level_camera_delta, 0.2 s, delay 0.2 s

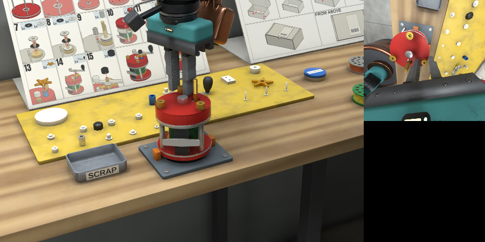R -14 398 920, 0 100 0, -73 0 69, 23. Base. Camera 515, -1 45 89, 100 3 0

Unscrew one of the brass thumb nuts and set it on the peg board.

R500500500500587500486 B500500500
